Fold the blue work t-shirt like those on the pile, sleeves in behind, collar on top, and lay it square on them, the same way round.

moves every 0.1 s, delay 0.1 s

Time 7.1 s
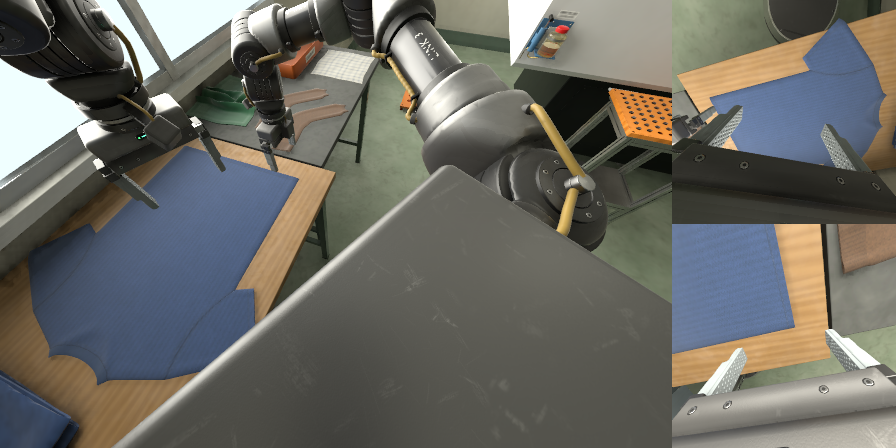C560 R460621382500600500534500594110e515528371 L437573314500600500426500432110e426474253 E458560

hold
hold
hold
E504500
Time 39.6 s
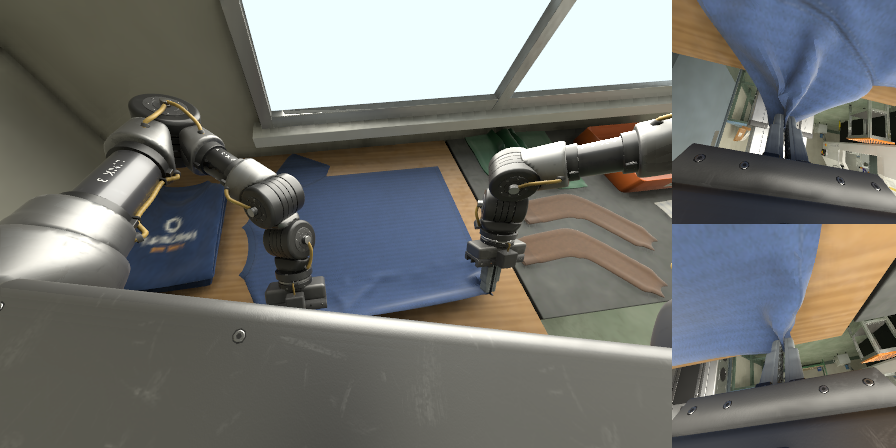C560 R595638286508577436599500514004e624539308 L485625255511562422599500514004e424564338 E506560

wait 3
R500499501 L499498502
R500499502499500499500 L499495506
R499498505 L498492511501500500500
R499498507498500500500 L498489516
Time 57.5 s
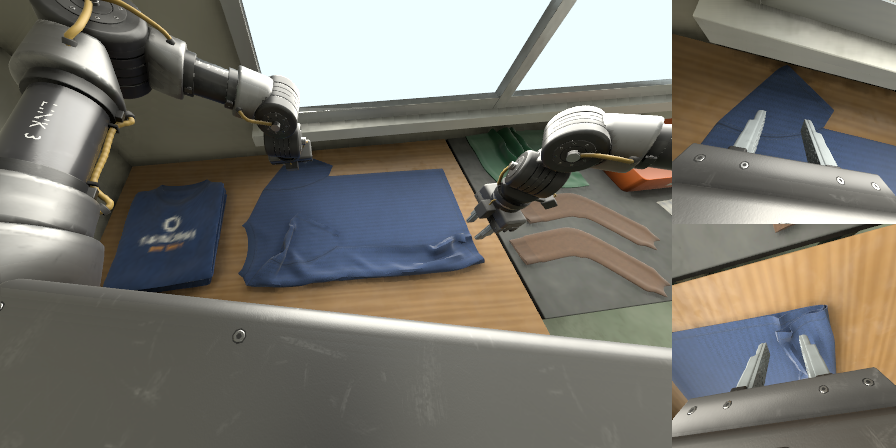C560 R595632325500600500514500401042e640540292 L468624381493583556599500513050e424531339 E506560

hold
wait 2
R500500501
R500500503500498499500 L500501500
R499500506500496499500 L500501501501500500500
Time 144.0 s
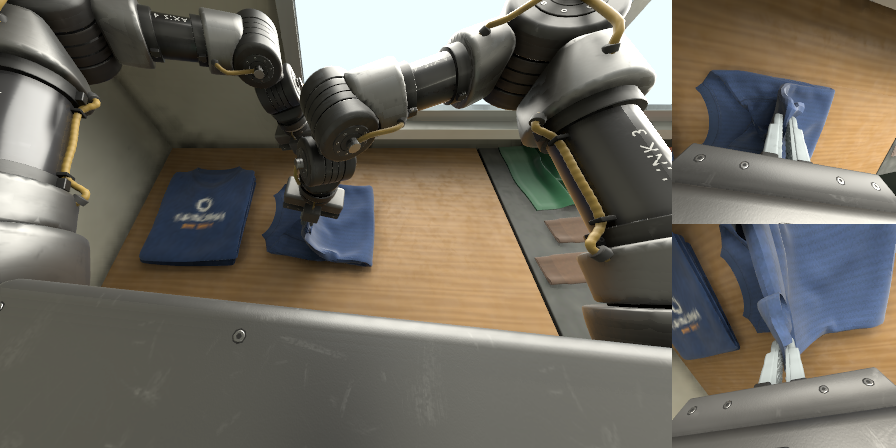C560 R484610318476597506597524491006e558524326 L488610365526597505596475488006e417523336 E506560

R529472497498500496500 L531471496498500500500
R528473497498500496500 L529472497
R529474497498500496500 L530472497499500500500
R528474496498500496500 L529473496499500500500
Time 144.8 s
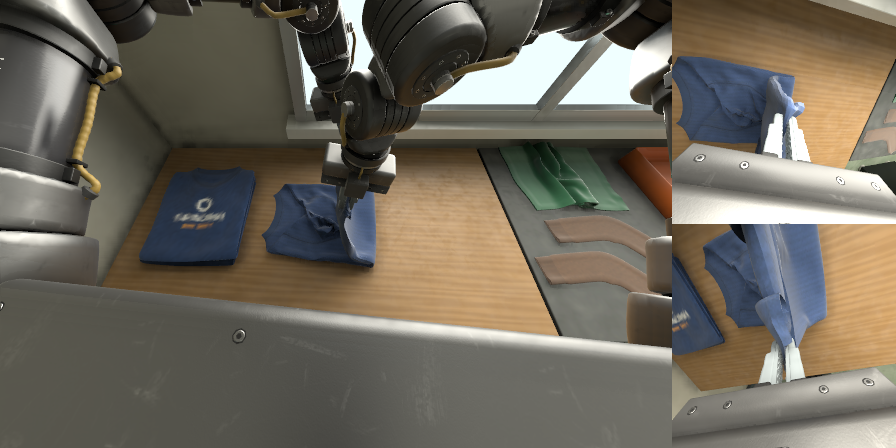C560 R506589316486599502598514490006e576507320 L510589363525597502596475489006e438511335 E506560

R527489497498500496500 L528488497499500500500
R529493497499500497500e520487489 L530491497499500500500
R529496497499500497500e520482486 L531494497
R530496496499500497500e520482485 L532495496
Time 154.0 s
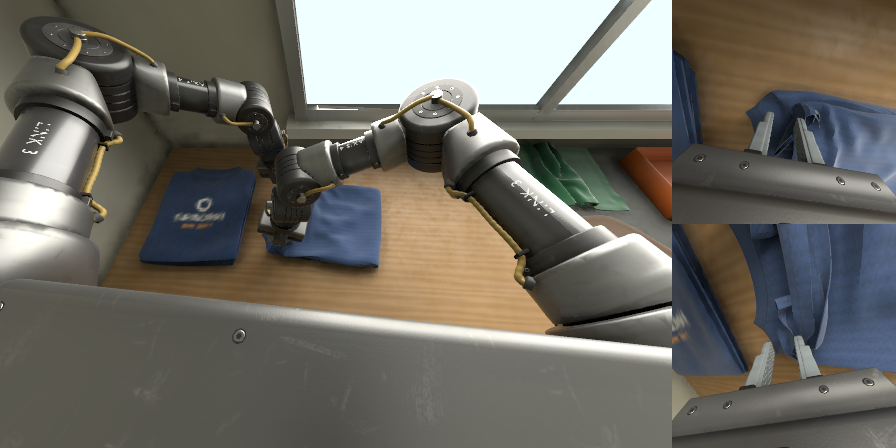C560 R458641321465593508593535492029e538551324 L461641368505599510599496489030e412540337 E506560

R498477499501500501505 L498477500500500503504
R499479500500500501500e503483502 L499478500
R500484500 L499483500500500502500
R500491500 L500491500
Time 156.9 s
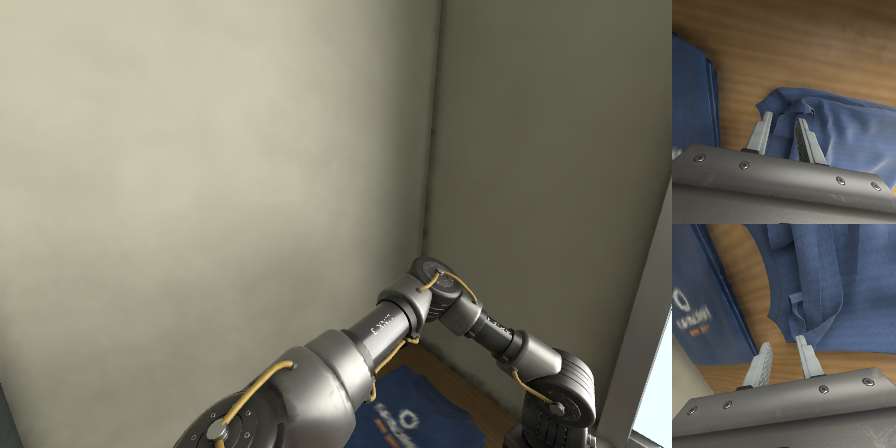C511 R554651305490593535539537415034e597562236 L597651326509600504540500408034e546551352 E566512

E432555
E398582
E371604
E356617
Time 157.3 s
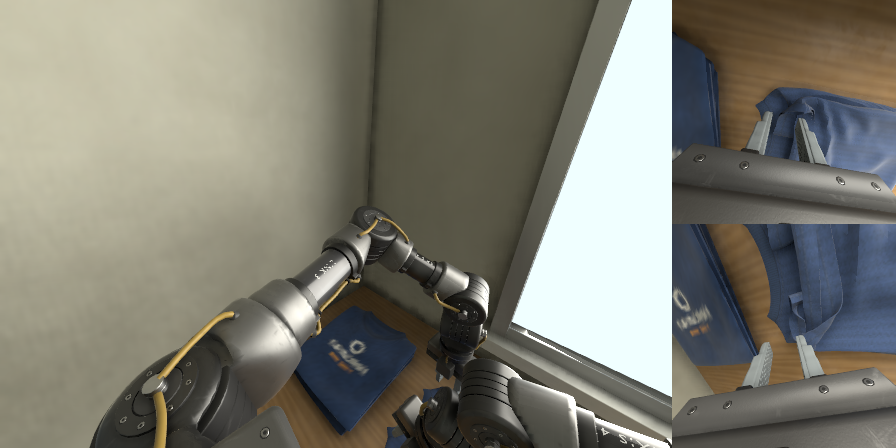C524 R530645318480593531561537430034e590557264 L564645350508600506564500423034e508545361 E550525

E356617
E369606
E396584
E431556
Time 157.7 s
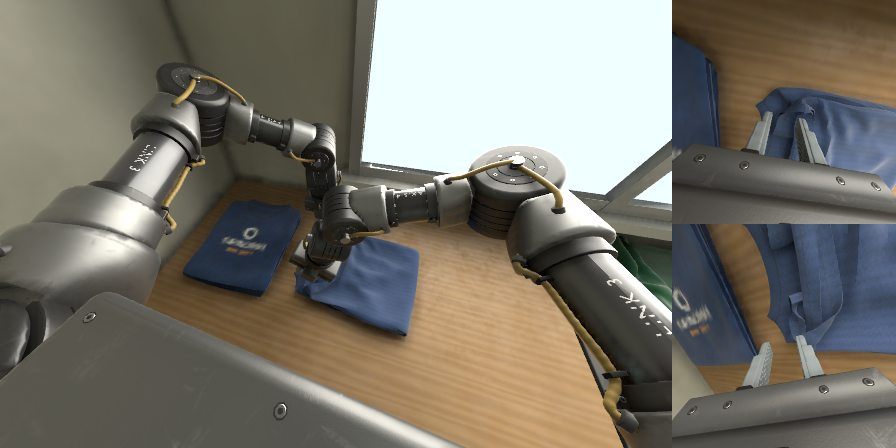C552 R474635325466593515590537475034e554546313 L485635371503600509596500472034e432535348 E516552

hold
hold
hold
hold
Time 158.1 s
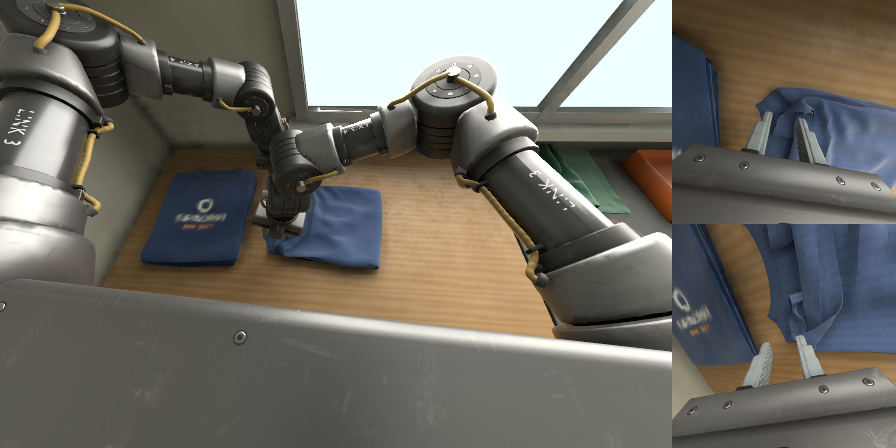C560 R458632321464593508593537492034e539544324 L460632368501600510599500489034e413533337 E506560

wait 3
B500500493
B500500477
L502499500 B500500458
B500500446
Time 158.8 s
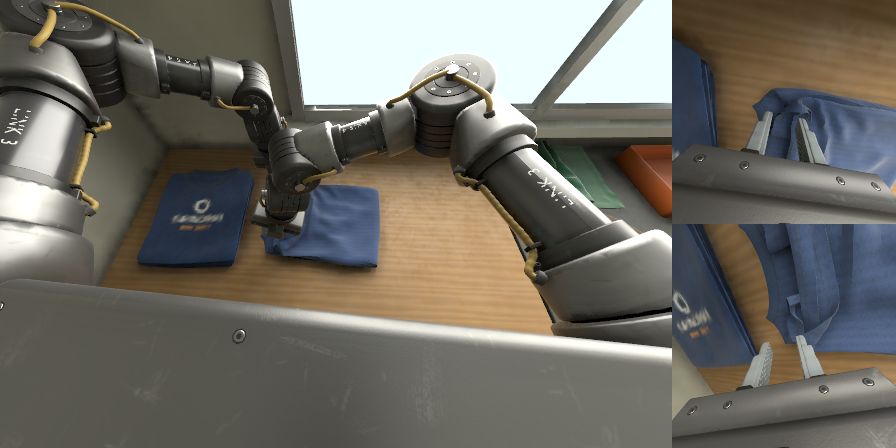C560 R458632321464593508593536492034e539544324 L460632368502600510599500489034e413533337 E506560

R503499501 B500500446
L501500500 B500500456
B500500475
hold
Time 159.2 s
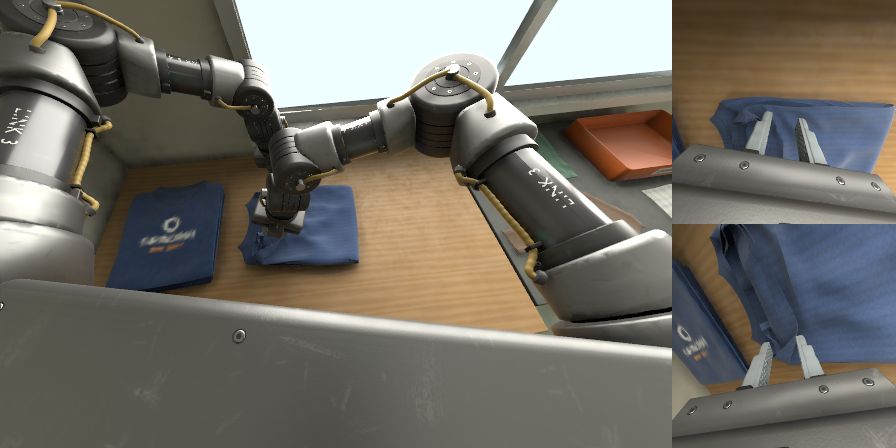C560 R457632321464593508593537492034e538544324 L460632368501600510599500489034e412533337 E506560

R497501499 L496500499
hold
hold
hold
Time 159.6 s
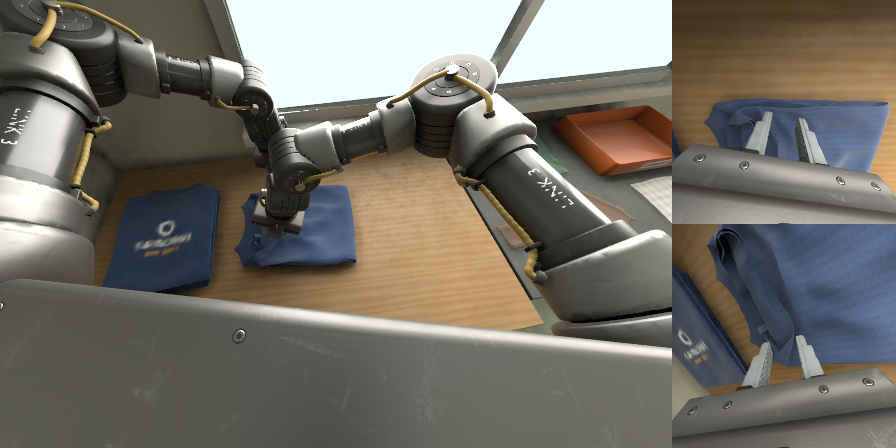C560 R457632321464593508593536492034e539544324 L460632368501600510599500489034e413533337 E506560

R511499497501498497504 L509499497501498502504
R523498494503496494512 L518498493502495505513
R539497491505493490500 L532497489504492509500
R553497489507492488515 L543497486505489511509
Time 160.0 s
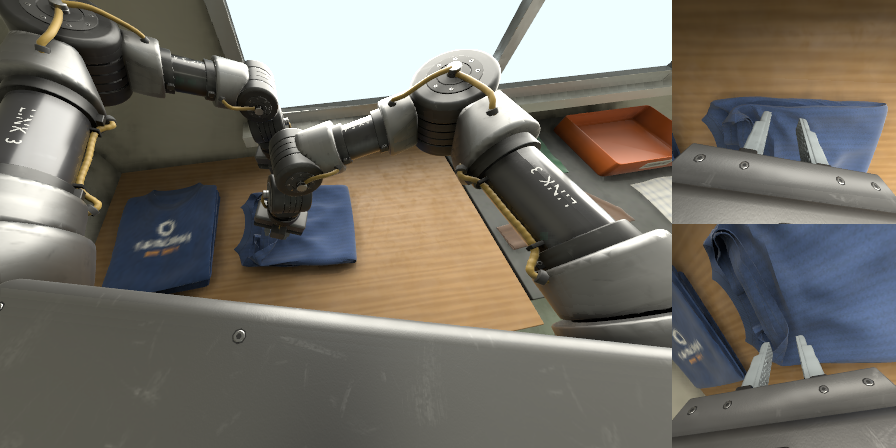C560 R460632321466594509594534494034e540542324 L462632368500599510600501491036e416532338 E506560

R558497490507492488500 L548497487505489510500
R556498492506494490500e516482502 L547498490504491508500
R548501497504496493500e521487503 L541501495503494505500
R543504500503497496504 L538505499502497502503
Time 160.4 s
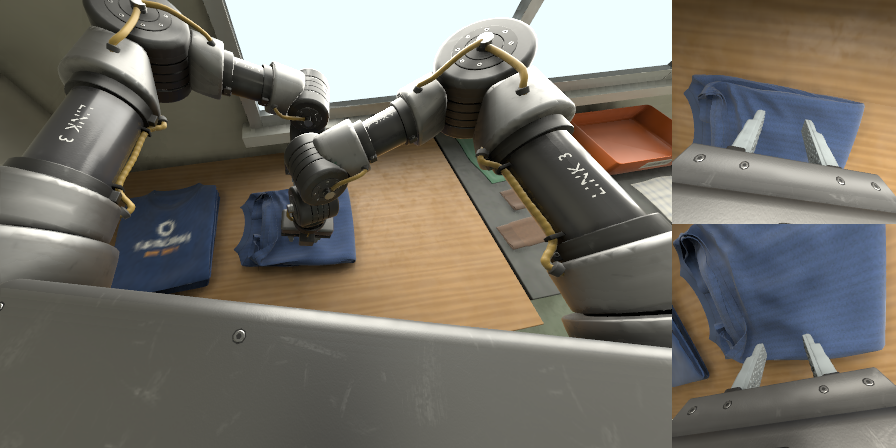C560 R481631317480597515598520506051e545535326 L479631363484598515599515506052e439533340 E506560

R541508503 L537508502502498500500
R541510503501499499500 L538510503
R538512502501499499500 L536512503501499499500
R533512502501499499500 L532512502501499499500
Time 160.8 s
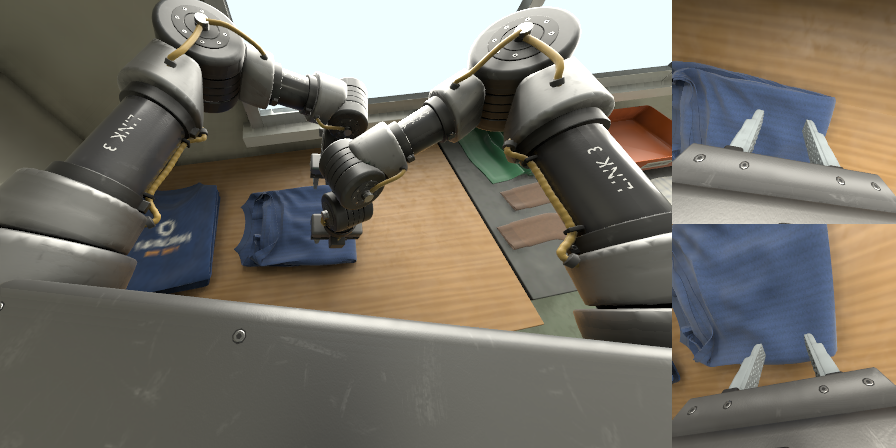C560 R497634317483597517598516509055e557535327 L494634363482597517598516510055e456537338 E506560

R524510502 L523510502
R516508502 L516507501501500499500
R508504501 L508503501
hold
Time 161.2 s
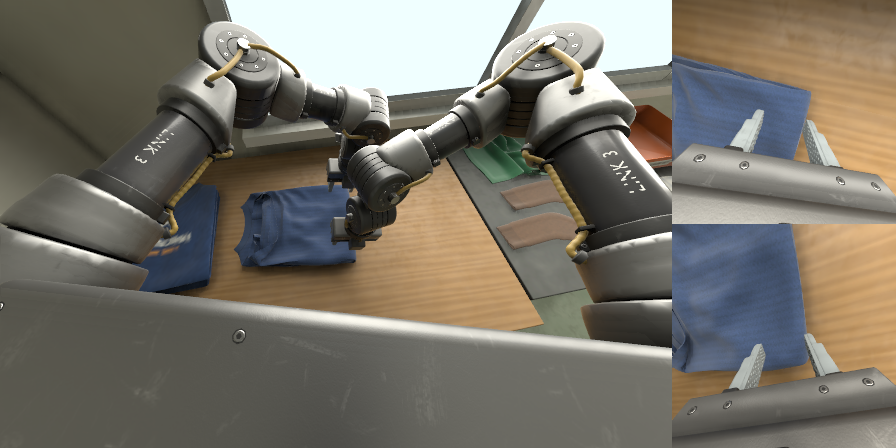C560 R507637318483597518598515510055e566538328 L503637364482597518598516511055e465541336 E506560

L500500500
hold
hold
R502506500500500499500 L501506500
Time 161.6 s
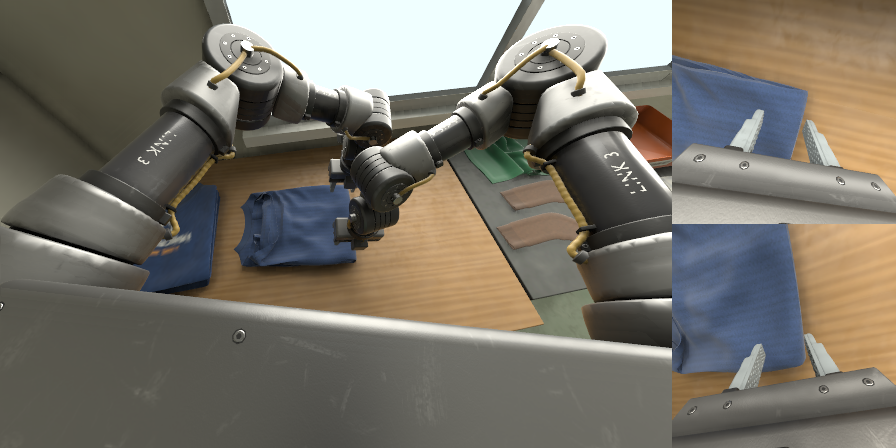C560 R508638318483597518598515510055e568539328 L505638364483597518598515511055e466541336 E506560

R503512500 L503513500500500499500
R503519500500500498500e495514501 L504519500500500498500
R503520501e496513500 L503520501e504512499
R502517500 L501517500
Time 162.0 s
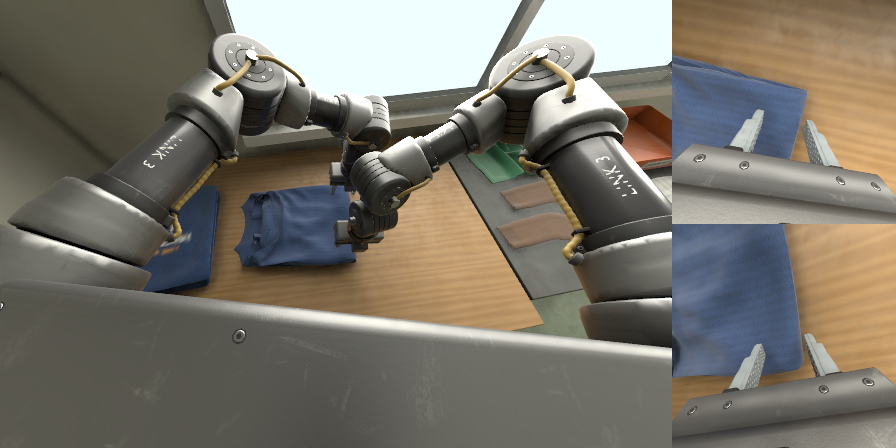C560 R509642318485597518599514510055e567542328 L506642364484597518598514511055e467545336 E506560

R501513499 L500513500
R500510500 L500510499
R499508500 L500508500
R499506500 L500506500
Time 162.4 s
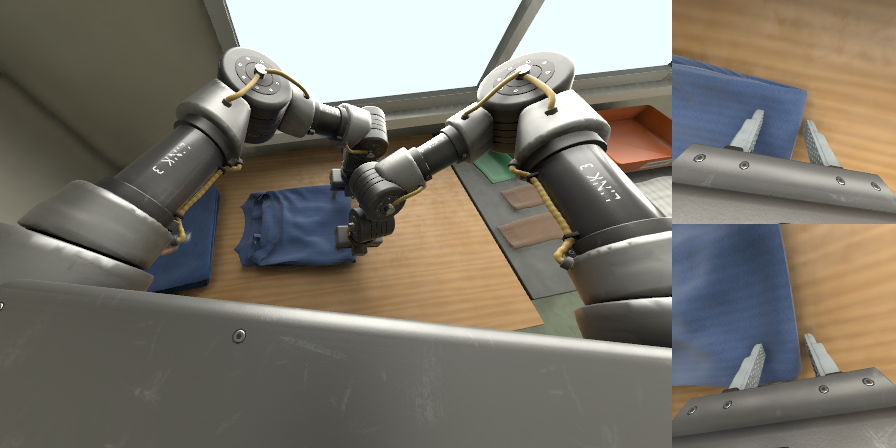C560 R510648319485597518599513510055e566546328 L506648364485597518598513511055e468548335 E506560

R500504500 L500504500
hold
L500502500
hold
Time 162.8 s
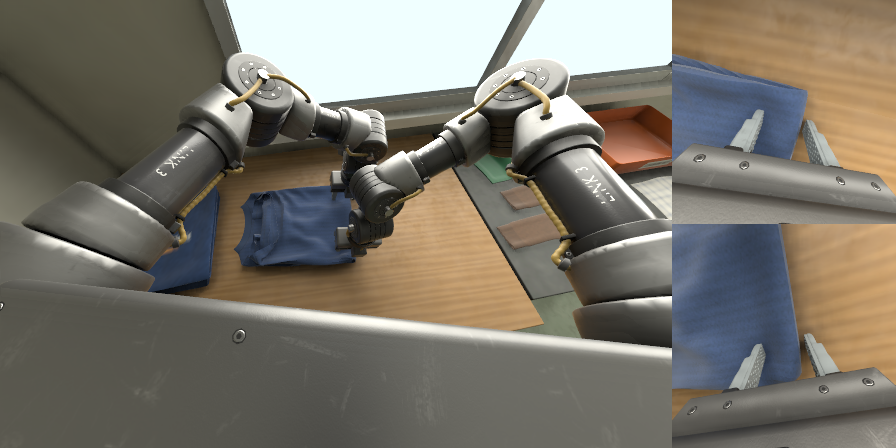C560 R510649319485597518599513511055e566547329 L506649365485597518598513511055e468549335 E506560

hold
R499501500500500501495 L498502500500500501495
R498501500500500502489 L497501500500500502489
R496501500 L496501500
R497501500500499502493 L497501500500500502493
R496500500500499502500 L496501500500500502500
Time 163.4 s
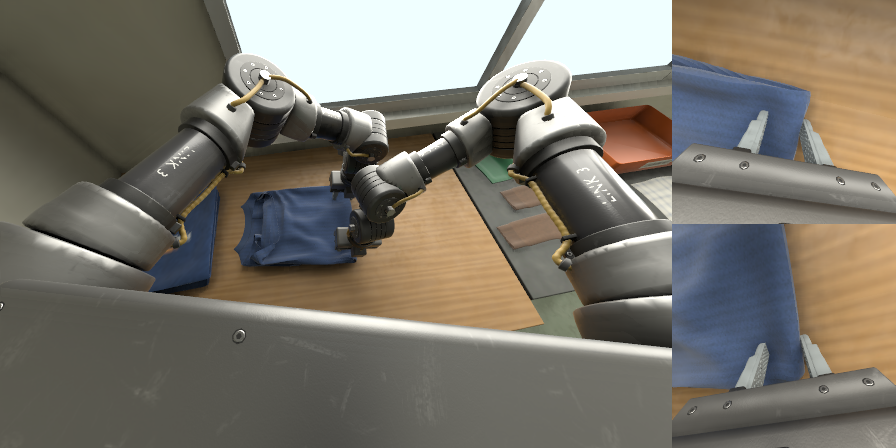C560 R509649319483597518598515510045e567548329 L505649364483597518598515511044e469549335 E506560

R497501500500499503495 L497501499500500503495
R497501500 L497501500499499503500
R497501500500499502493 L497501500499499503494
R496501499500500502500 L496501500
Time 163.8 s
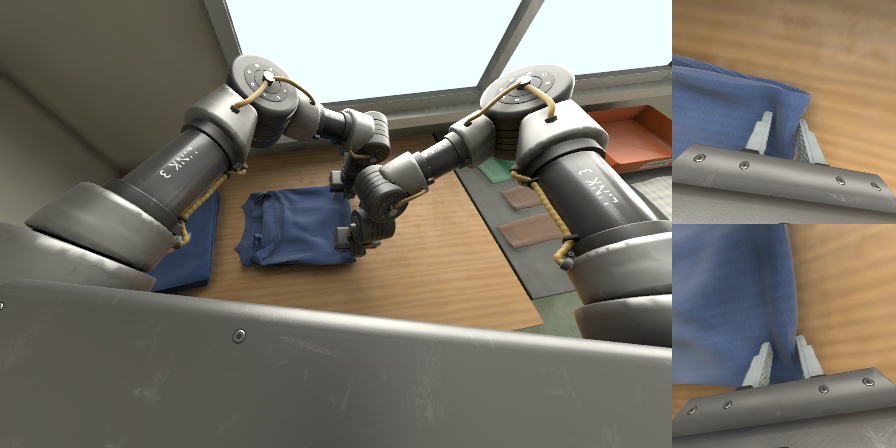C560 R508649319480596518598518512034e569549328 L504649364480596518598518512033e470549335 E506560

R496501499499500503495 L496501499500500502494
R496501499499500503500 L496501500500500503500
R497502500499499503493 L496501500500500503494
R497502500500499502500 L496501500500499503500
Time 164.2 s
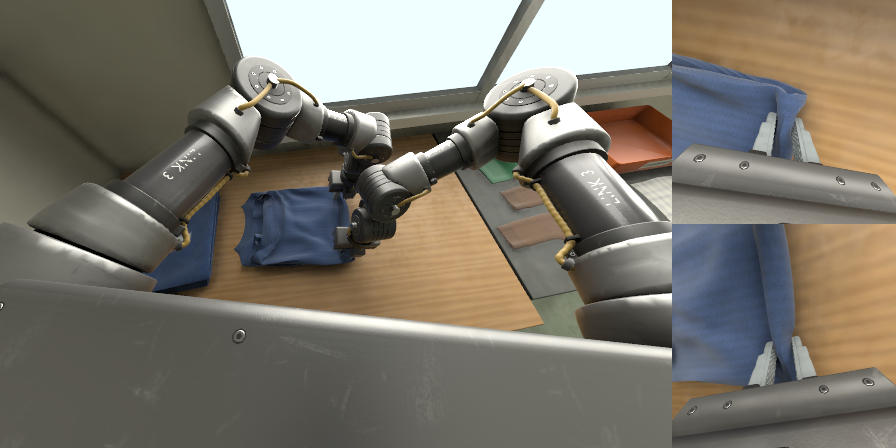C560 R506649318477596518597522512023e571550328 L503649364477596518597522512023e472550334 E506560

R496502500500499502494 L496502500500499502493
R495501499500499503500 L496502500500499502500
R496502499499499503493 L495502501500499503493
R496502500499499503493 L495502501500499504493
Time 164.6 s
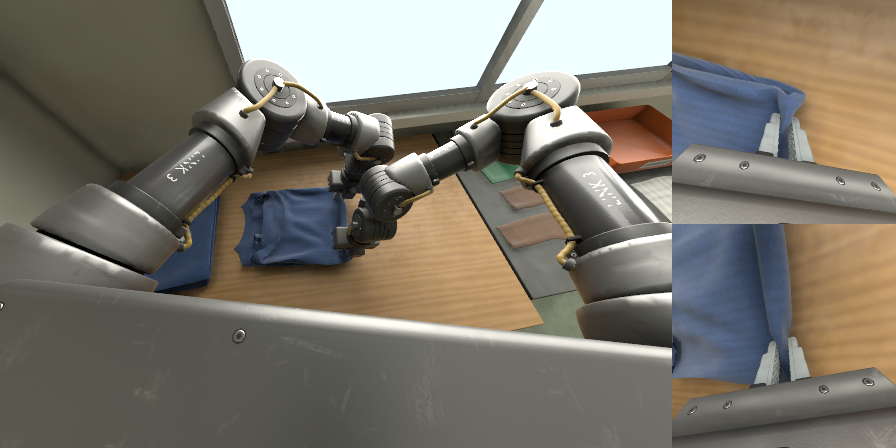C560 R505649318474595517596524513013e573551328 L502649364474595517596524513013e473550334 E506560

R496503500500499503500 L495503501499499504500
R496503501500500503500 L495503501
L496503501
hold
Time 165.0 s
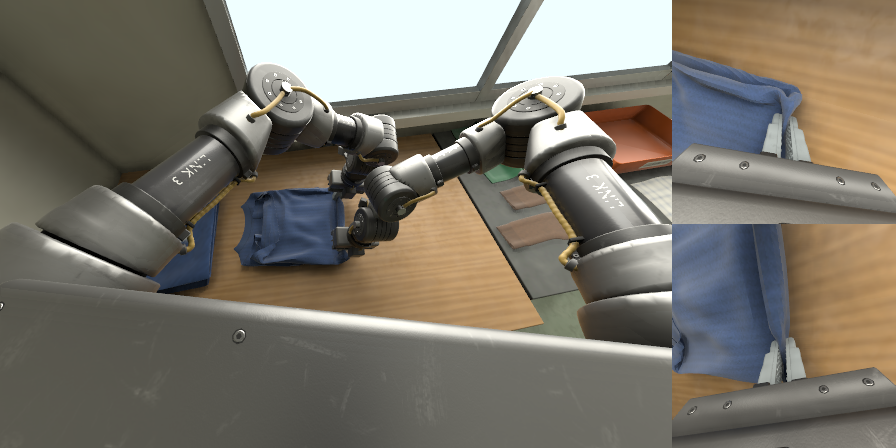C560 R504648318469594517595528514008e575553328 L500648364469594516595529514008e475551333 E506560

R499503500
hold
hold
hold
hold
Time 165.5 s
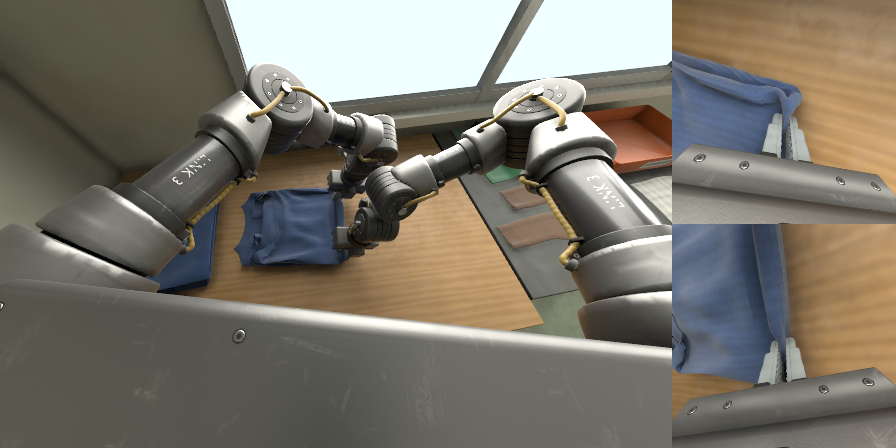C560 R504648318468593517595529513008e576553328 L500648364469594516595529514008e475551333 E506560

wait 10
R499501500499500499500 L498501500500500500500
R498498500 L497498500
R497494500500500498500 L496494501500501498500
R497489500500500497500 L495489501
R496485499500500496500 L495485500500501497500
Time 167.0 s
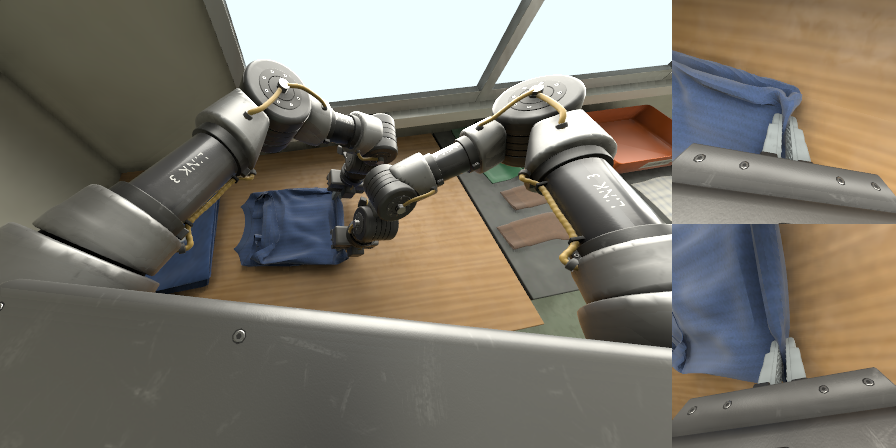C560 R503647318470594517595529513007e574551328 L500647364470594517595528513007e474549333 E506560

R496483499500501496500 L496483499500500497500
R496481499501501497500 L496481500501500496500
R495480500501501496500 L495480500501500496500
R494477499501501496500 L494476500501501496500e481473505
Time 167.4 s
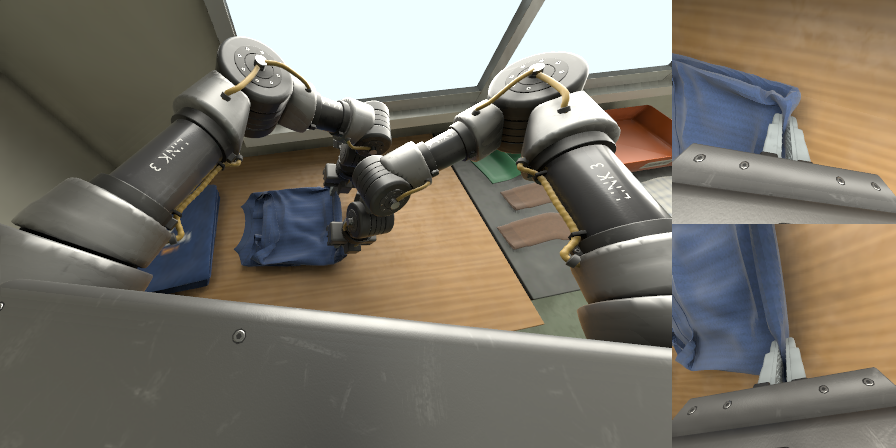C560 R502641318474595518596524512007e569544328 L498641364474595517596524513007e468544335 E506560

R492474499501501495500 L493474499501501495500e482466503
R492472499502501495500 L492472499502501495500
R493472499502501494500e476466495 L493472499502501495500
R493473499501501495500e478468493 L493473499501501495500
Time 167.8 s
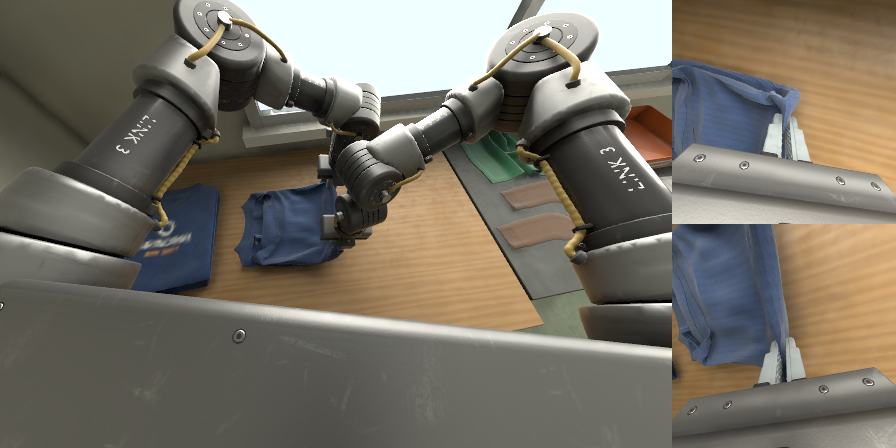C560 R499632318480596520598518512007e561534328 L496632363480596520598518512007e460533337 E506560

R494473499501501495500 L494473500501501495500
R494473499501501495500 L494473500501501496500
R494472499502501495500 L495472500501501496500
R494471500501501496500 L495471499501501496500
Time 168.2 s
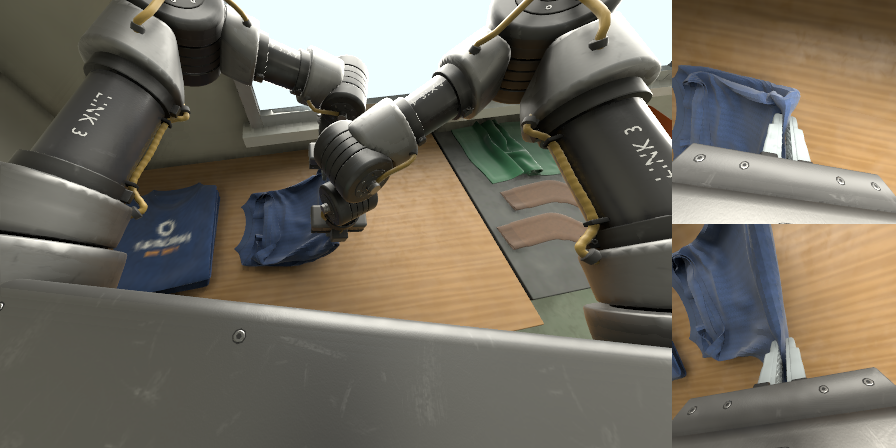C560 R497621317487597522599511511007e553522325 L493621363487597522599511511007e451524337 E506560

R495471499501501496500 L494470499502501496500
R495473500501501496500 L495473499501501496500
R496476499501501496500 L496476500501501497500
R497481500 L497481500501501498500
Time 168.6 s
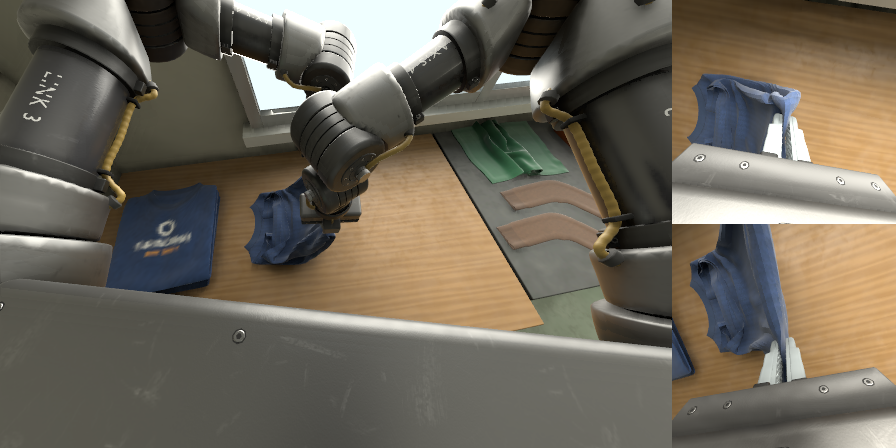C560 R495610317492597523599506509007e549512321 L491610363492597524599506510007e443517336 E506560

R498487500500500498500 L498487500501501498500
R499493500 L499494500500500499500
hold
hold
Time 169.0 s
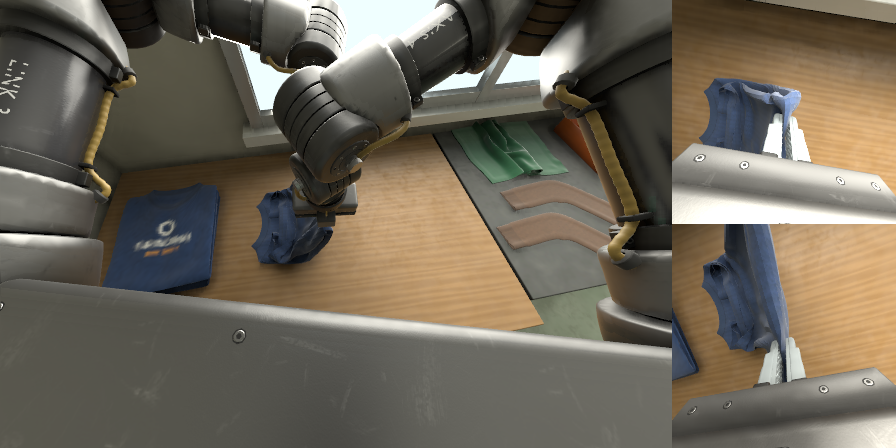C560 R494605317495597524600503509007e547508319 L490605363495597525600503509007e439513335 E506560

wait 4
R501500499
hold
hold
hold
R500499500 L500498500
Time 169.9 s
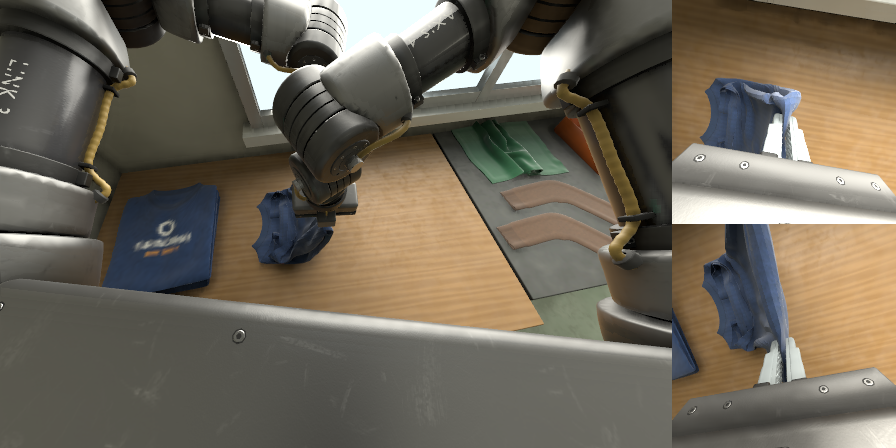C560 R494605317495597524600503509007e547508319 L490605363495597524600503509007e440513335 E506560

R500495500e498492498 L500494500e500492499
R500488500e498486498 L500488500e500486499
R500482499e498480499 L500482500e500480500
R500477498e499477500 L501477499e500477500
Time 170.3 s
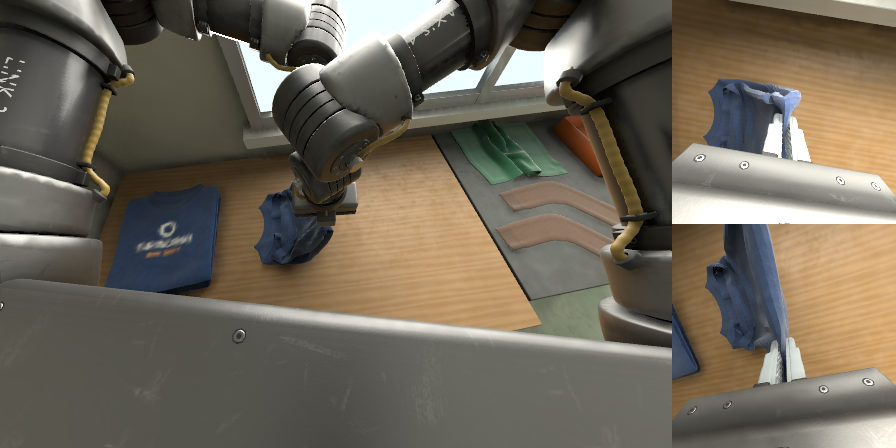C560 R494604317495597524600503509007e547507318 L490604363495597524600503509007e440513335 E506560

R500472499e500473499 L501472500e499473499
R500470500e501472499 L500470500e499473499
R500471500e501473499 L500471500e499473499
R500473500e500475500 L500474499e499474500
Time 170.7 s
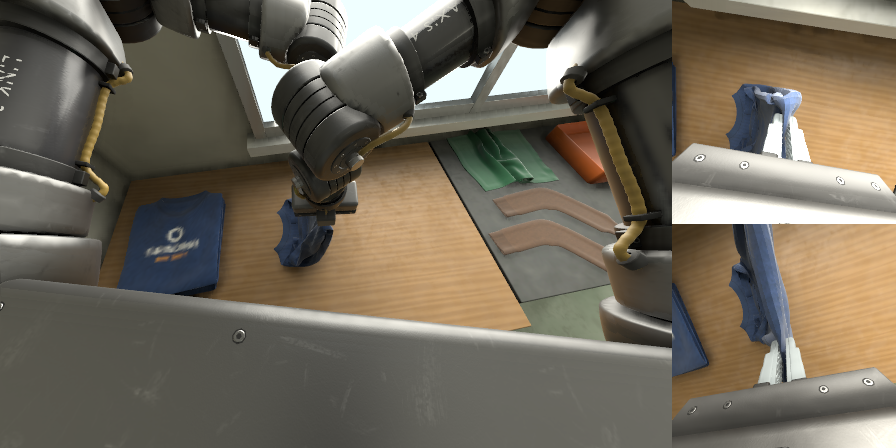C560 R494603317495597524600503509007e547507318 L490603363495597524600503509007e440513335 E506560

R500475500e499476500 L500476500e500475500
R500476500e499476500 L500476500e500476500
R500476500e499476500 L500476500e500476500
R500475499e499475500 L500475500e500475500
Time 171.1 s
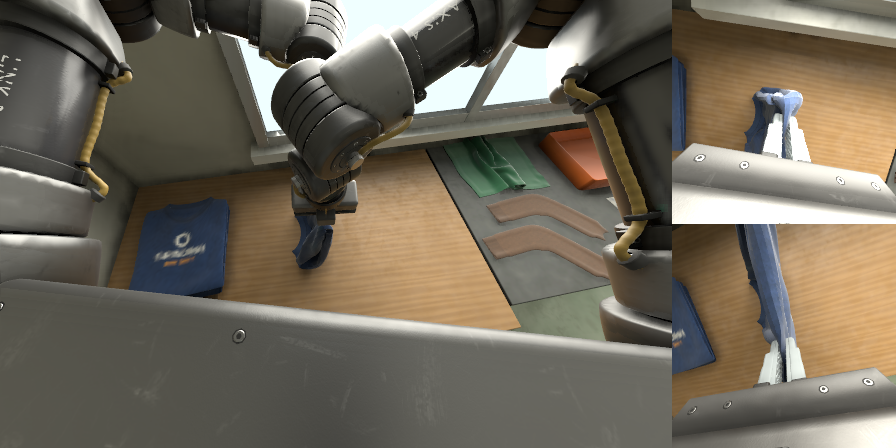C560 R494603317495597524600503509007e547507318 L490603363495597524600503509007e440513335 E506560

R500474499e500474499 L500474500e500474500
R500475499e500475499 L500474500e499475500
R500476500e500476500 L500475499e499476500
R500476500e500476500 L500476500e500476500
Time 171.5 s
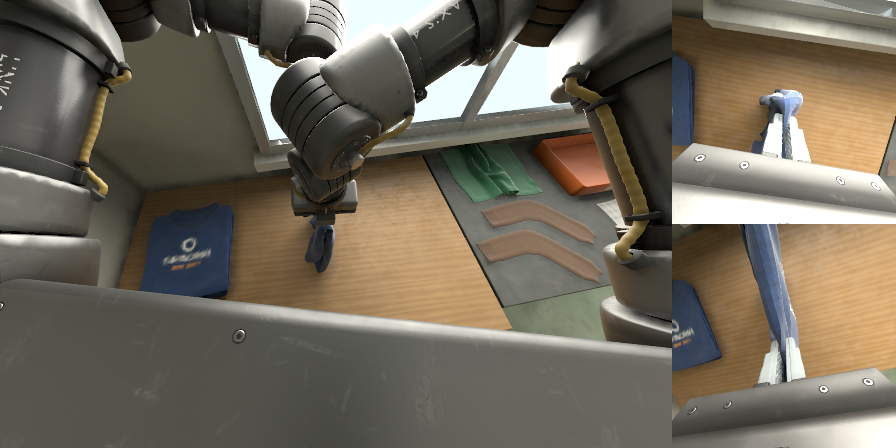C560 R494603317495597524600503509007e547507318 L490603363495597524600503509007e440512335 E506560

R501476500e500476500 L500476500e500476500
R501476500e500476500 L500476500e500476500
R500475499e500476500 L500475500e500476500
R500477499e499477500 L500477500e500477500
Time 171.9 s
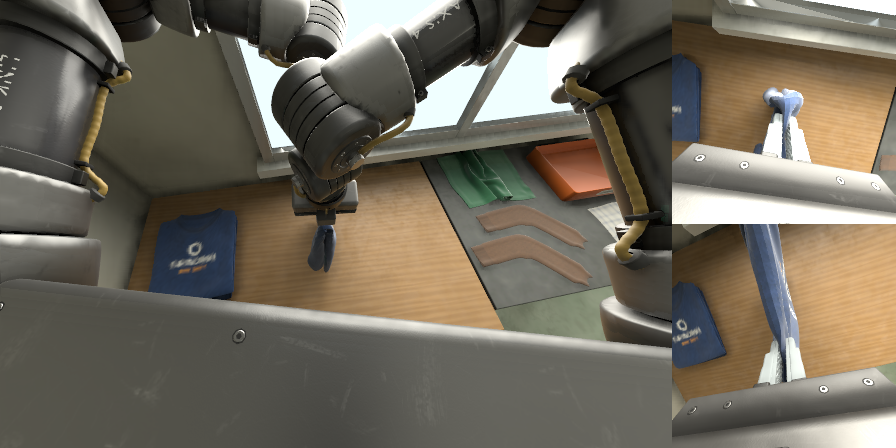C560 R494603317495597524600503509007e547506318 L490603363495597524600503509007e440511335 E506560

R500481499e498480501 L500482500e500480501
R500488500e498486502 L500488499e501486502
R500494500 Le500493501
hold
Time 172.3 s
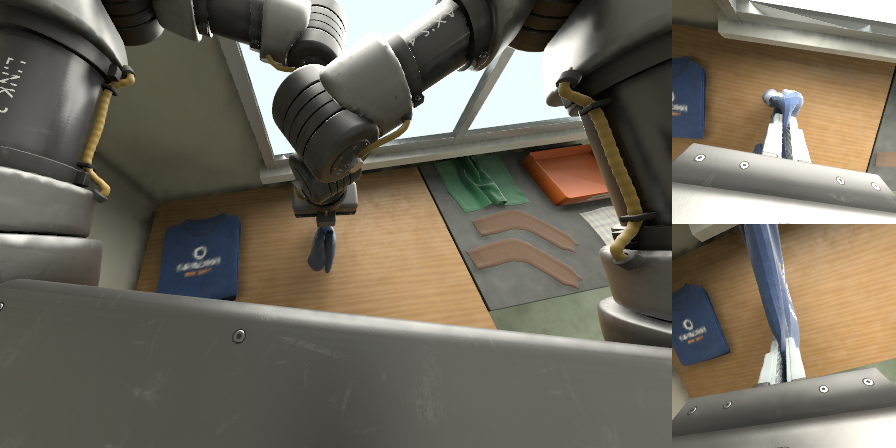C560 R494605317495597524600503509007e547507319 L490605363495597524600503509007e440513335 E506560

hold
hold
hold
hold
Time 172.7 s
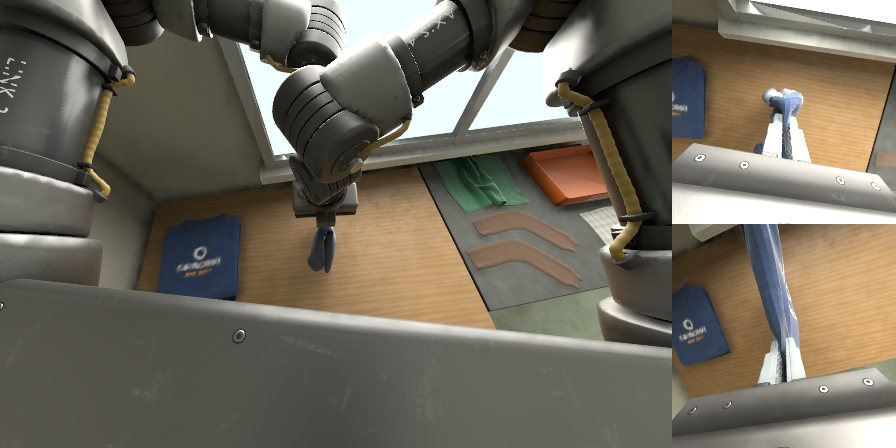C560 R494605317495597524600503509007e547507318 L490605363495597524600503509007e440513335 E506560

hold
hold
hold
hold
